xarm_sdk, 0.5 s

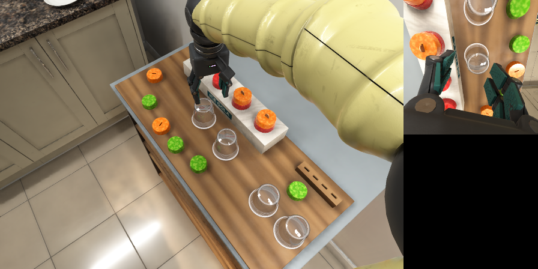R 763 -25 1026, 0 -1 -100, -64 77 -1, 65. Camera 360 -203 1566, 44 23 -87, 41 -91 -3
arm.set_servo_cartesian([763.4, -25.0, 1025.9, -179.7, -0.1, -140.3])
arm.set_gripper_position(492)

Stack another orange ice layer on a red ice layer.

arm.set_servo_cartesian([689.4, 75.9, 987.9, -179.9, -0.1, -175.0])
